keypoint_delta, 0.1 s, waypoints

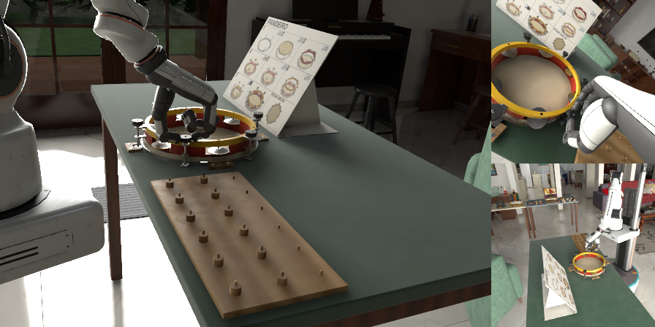R -105 370 994, 0 100 0, 91 0 41, 10, tips 24 44 154, 25 87 157, 9 62 104, -14 57 93, -30 56 84. Base. Camera 426, 2 38 92, 100 -6 0

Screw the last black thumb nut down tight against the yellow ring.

R500500501508500510494500490t501508498i501491497m500500492r500500493l501501494 B500501500
